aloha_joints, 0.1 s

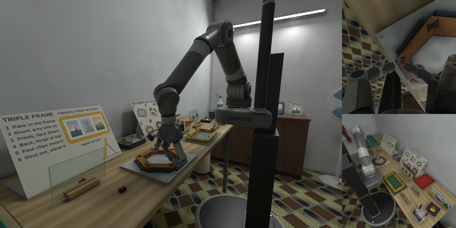R joints -79 44 -12 97 -4 56 77, 240 510 55, -5 -12 -99, 87 -50 2, 21, tips 0 -22 158, 30 123 159, 0 22 162, -30 122 159. Torso joints 765. Base. Camera -61 1073 361, 48 -86 -16, -87 -49 0
[-1.378, 0.766, -0.202, 1.687, -0.064, 0.986, 1.342, 0.14, 0.000, -0.022, 0.158, 0.030, 0.123, 0.159, 0.000, 0.022, 0.162, -0.030, 0.122, 0.159, 0.765, 0.000, 0.000, 0.000]

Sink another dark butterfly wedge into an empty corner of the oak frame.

[-1.401, 0.728, -0.210, 1.704, -0.103, 0.973, 1.323, 0.19, 0.000, -0.027, 0.158, 0.030, 0.125, 0.156, 0.000, 0.025, 0.161, -0.030, 0.125, 0.156, 0.765, 0.000, 0.000, 0.000]
